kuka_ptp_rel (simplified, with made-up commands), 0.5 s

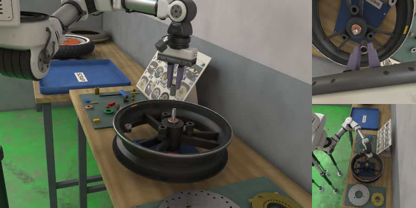R joints -58 110 81 115 69 89 82, 664 -18 228, 0 0 -100, -64 76 0, 18. Torso joints 647. Base. Camera 249 -801 541, 38 83 -40, 92 -38 8

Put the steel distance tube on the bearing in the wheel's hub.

PTP_REL {A1 3.92, A2 -2.97, A3 -0.69, A4 0.47, A5 2.33, A6 1.77, A7 -4.57}
GRIP(0.0)
SET_torso({t1 0.9})
